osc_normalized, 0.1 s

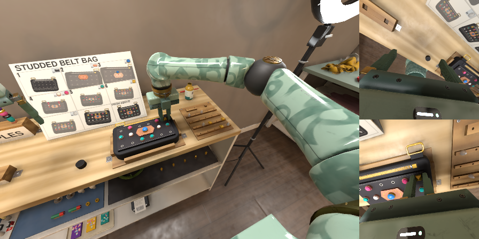R 573 -119 912, 0 0 -100, -1 -100 0, 19. L 563 309 1020, 0 0 -100, 35 -94 0, 110. Base. Camera 184 -30 1281, 67 -27 -70, -37 -93 0

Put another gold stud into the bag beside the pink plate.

[-0.010, -0.043, 0.074, 0.000, 0.000, 0.000, 0.59, 0.000, 0.000, 0.000, 0.000, 0.000, 0.000, -1.00, 0.000, 0.000, 0.000]
